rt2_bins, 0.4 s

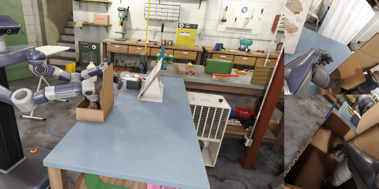R 612 74 16, 5 2 -100, -13 99 1, 81, tips 14 -2 124, 21 94 125, 4 94 125, -13 95 121, -28 95 107. L 633 264 140, 18 -92 -35, -98 -19 0, 56, tips 15 -11 125, 21 -82 126, 5 -82 125, -13 -82 121, -27 -85 109. Base. Camera 1120 -826 575, -23 90 -38, 96 27 7

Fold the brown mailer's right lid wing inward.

0 128 129 147 129 127 128 47 128 126 128 128 129 128 128 129 128 128 128 128 128 128 128 128 128 128 128 128 128 107 128 128 128 128 128 128 128 128 128 128 128 128 128 128 128 128 128 128
